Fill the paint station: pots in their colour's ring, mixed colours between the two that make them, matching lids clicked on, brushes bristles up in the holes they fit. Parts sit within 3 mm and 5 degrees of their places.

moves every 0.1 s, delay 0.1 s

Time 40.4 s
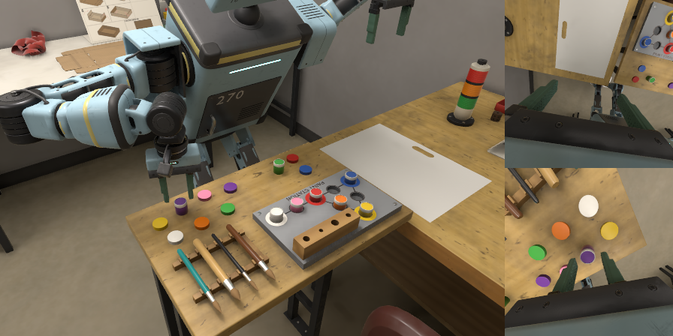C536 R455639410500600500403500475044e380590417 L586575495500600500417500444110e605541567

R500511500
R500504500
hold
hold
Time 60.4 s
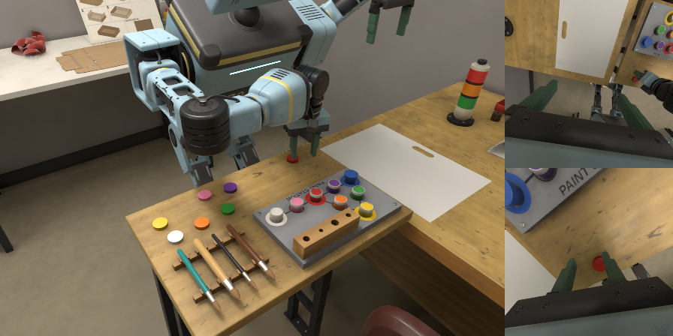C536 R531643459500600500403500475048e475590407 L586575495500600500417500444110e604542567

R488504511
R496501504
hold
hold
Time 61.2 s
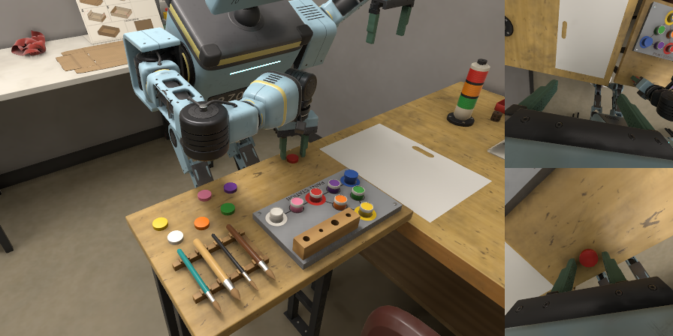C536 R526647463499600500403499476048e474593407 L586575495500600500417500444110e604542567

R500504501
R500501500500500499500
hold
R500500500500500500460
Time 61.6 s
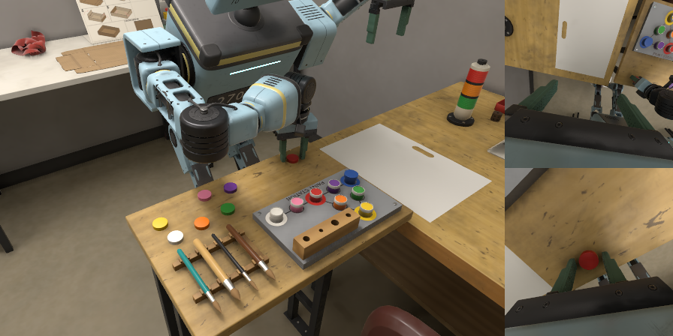C536 R526649463500600500403500476048e474594407 L586575495500600500417500444110e604542567

R500500500500500500460
R500500500500500500460
hold
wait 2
R502492491
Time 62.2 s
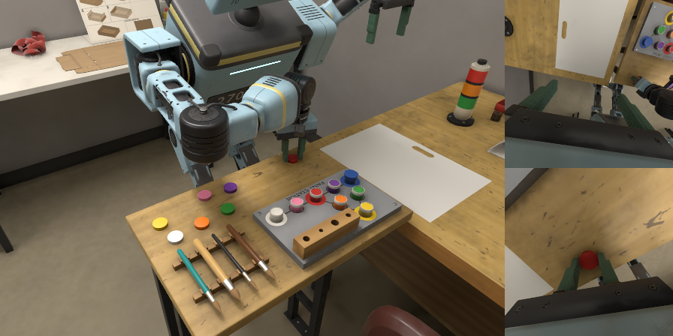C536 R526649463500600500403500476034e474594407 L586575495500600500417500444110e604542567

R504484481
R507482469
R508486460
R509487455
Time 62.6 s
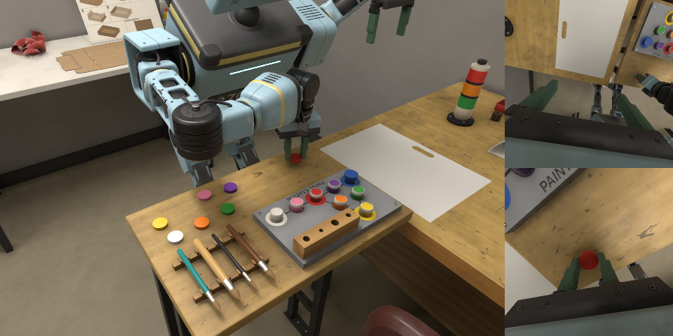C536 R528644456500600500403500476034e471591405 L586575495500600500417500444110e604542567

R509487455
R510487456
R509487456499500501500
R509487456e493488498
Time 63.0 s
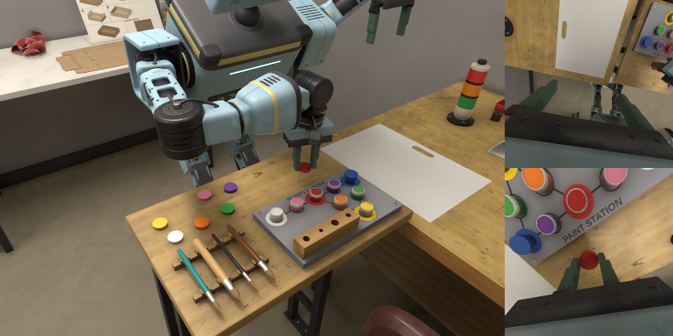C536 R532638436500600501403501476034e464589402 L586575495500600500417500444110e604542567

R509487458e496490499
R507490465500500500500e497496499
R505493475e500498500
R503496487e499498500
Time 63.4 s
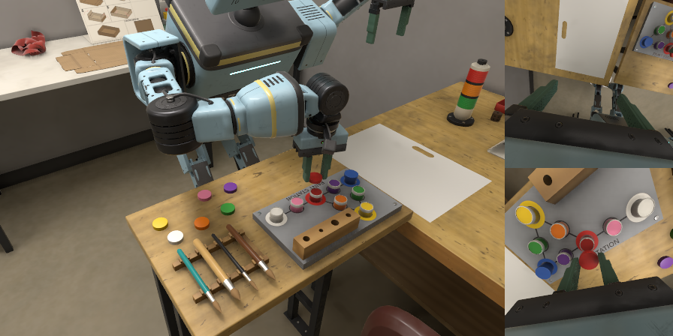C536 R535633421500600500403500476034e462586401 L586575495500600500417500444110e604542567

hold
hold
hold
R500509500
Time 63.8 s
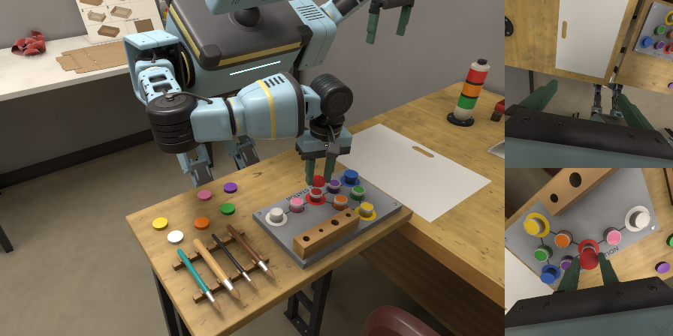C536 R536632416500600500403500476034e462585402 L586575495500600500417500444110e604542567

R500517501
R499517501
R500511500
R500508500
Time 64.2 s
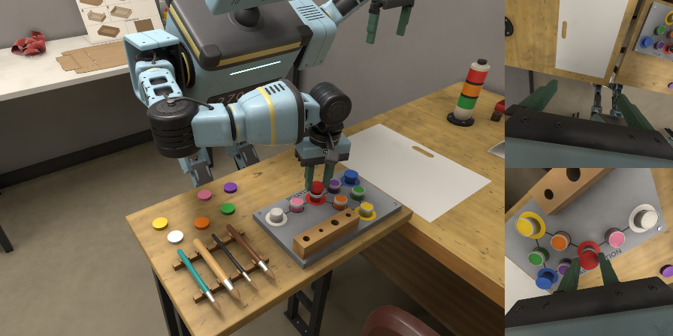C536 R536637416500600500403500475034e462588401 L586575495500600500417500444110e604542567

R500506500
R500503500
R500502499
hold
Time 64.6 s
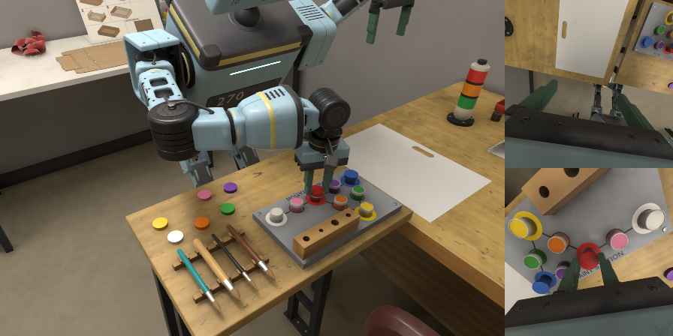C536 R536639416500600500403500476034e462589401 L586575495500600500417500444110e604542567

hold
hold
R500500500500500500510
R500500500500500500509
hold
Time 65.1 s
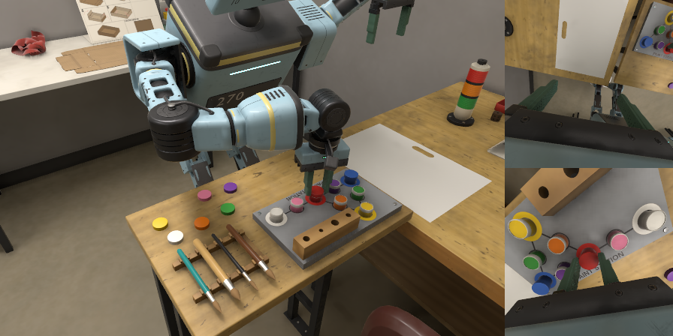C536 R536640416500600500403500476039e461589401 L586575495500600500417500444110e604542567

hold
R500497500
R500492500
R500490500
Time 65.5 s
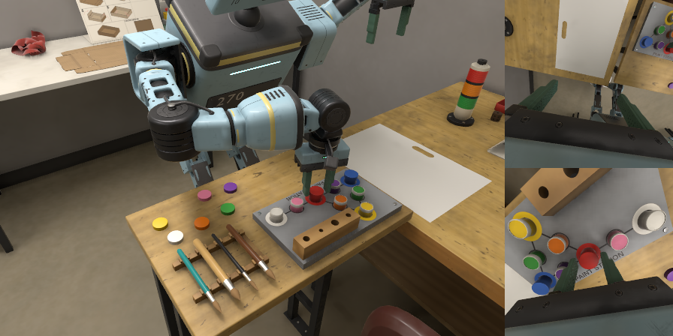C536 R536639416500600500403500476043e461589401 L586575495500600500417500444110e604542567

hold
hold
R500500500500500500472
hold
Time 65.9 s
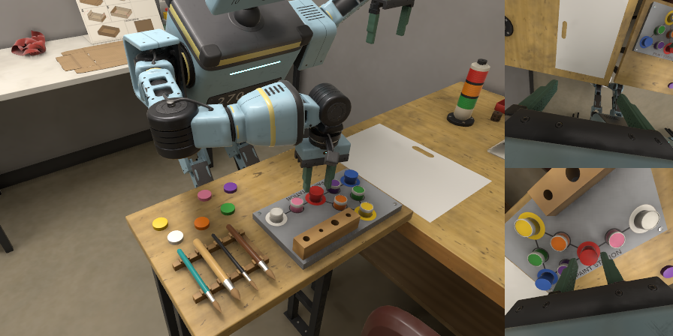C536 R536637416500600500403500476043e461588401 L586575495500600500417500444110e604542567

hold
hold
R500501500
R500506500
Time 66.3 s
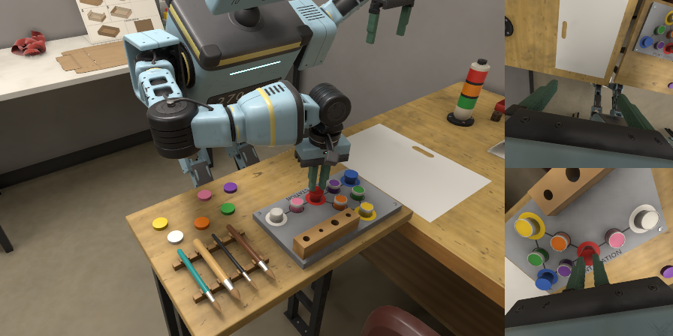C536 R536637416500600500403500476015e461588401 L586575495500600500417500444110e604542567

R500511500
R500512500
R500513500
R500516500
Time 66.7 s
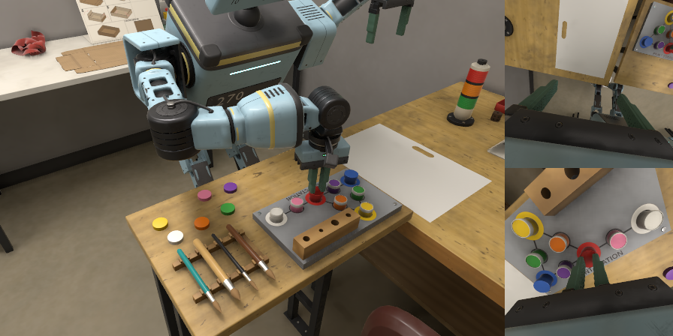C536 R536638416500600500403500476015e461589401 L586575495500600500417500444110e604542567

R500518500
hold
hold
R490503502
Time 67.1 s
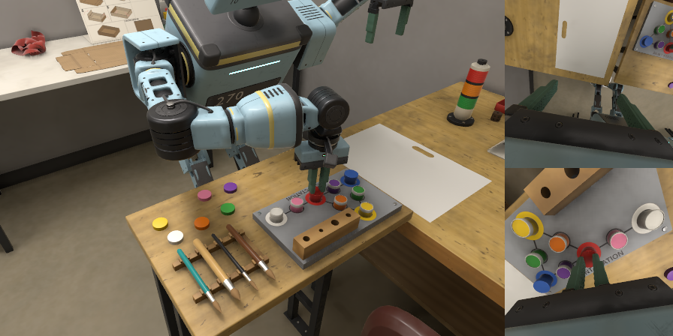C536 R536639416501600499403501476015e461589401 L586575496500600500417500444110e604542567

R479490505501500501533
R465491509
R456497512
R450507513e456502492
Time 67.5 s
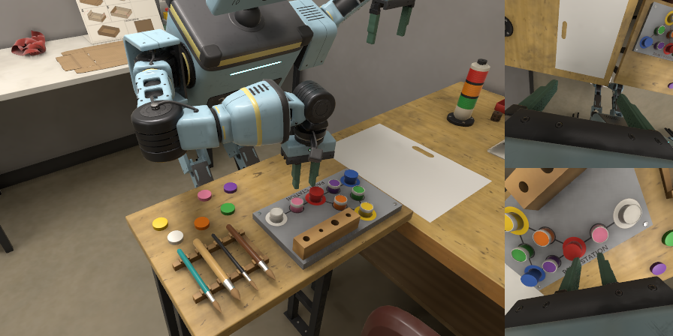C536 R526636419500600500403500476038e455588399 L586575495500600500417500444110e605542567

R450509513e457501495
R450510513
R450510513
R450509513
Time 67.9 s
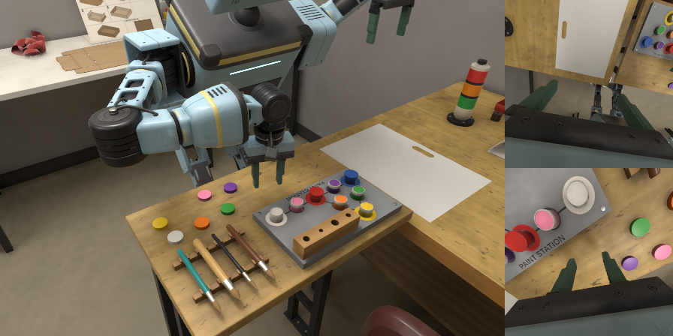C536 R507640424500600500403500476048e436589397 L586575495500600500417500444110e605542567

R452509513
R461507510
R471505507
R485503504
